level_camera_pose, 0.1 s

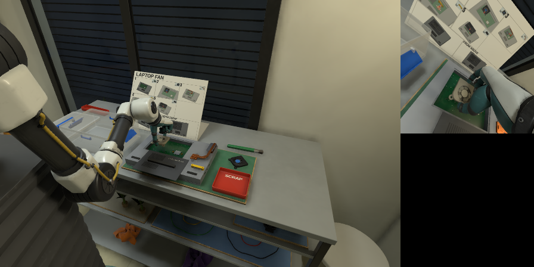R -169 529 778, 0 100 0, 35 0 94, 36, tips 15 11 124, 15 82 125, 6 44 64, -10 41 58, -21 41 52. Base. Camera 1406, 1 54 84, 100 -1 0
R458632444500600500535500594036t500500500i500500500m500500500r500500500l500500500 B500500500

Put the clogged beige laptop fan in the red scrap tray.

R459632444500600500536501593022t501508500i501494500m500501500r499501499
